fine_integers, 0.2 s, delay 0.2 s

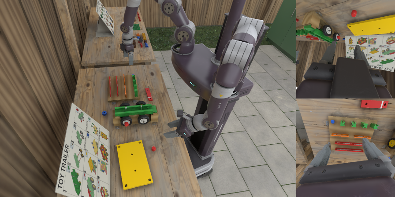R 318 -409 985, 0 0 -100, 0 100 0, 94. L 331 195 943, 50 -52 -69, 71 70 -1, 56. Base. Camera 675 665 1693, -31 -65 -69, -91 41 3
31832,-40932,98456,22,31408,-66,9400,33069,19513,94343,9096,21869,-3990,5555,0,0,0

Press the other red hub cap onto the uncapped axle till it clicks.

31944,-41446,98195,28,31412,65,9400,33172,19013,94403,9135,21918,-3913,5555,40,-178,-16
